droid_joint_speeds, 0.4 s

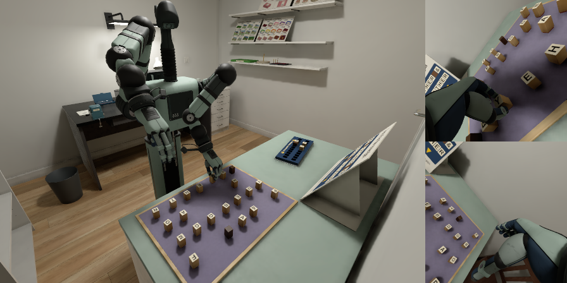R joints 165 -13 -38 115 -39 -18 -2, 483 -294 302, 0 0 -100, 100 0 0, 81, tips 13 -10 103, 18 89 104, 3 90 105, -11 90 102. L joints 118 -17 58 112 67 18 40, 410 -48 48, 1 1 -100, -100 -4 -1, 7, tips 13 -25 104, 13 -53 105, 6 -37 59, -8 -34 53. Torso joints 692. Base. Camera 924 -499 561, -67 59 -45, 66 75 -1

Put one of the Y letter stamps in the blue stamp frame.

[0.00, 0.00, 0.00, 0.00, 0.00, 0.00, 0.00, 0.00, 0.000, 0.000, 0.000, 0.000, 0.000, 0.000, 0.000, 0.000, 0.000, 0.000, 0.000, 0.000, 0.24, 0.57, -0.03, 0.35, -0.10, -0.02, -0.27, 1.00, 0.000, 0.000, 0.000, 0.000, 0.003, -0.002, 0.000, 0.000, -0.006, 0.000, 0.000, -0.007, 0.000, 0.000, 0.000, 0.000]
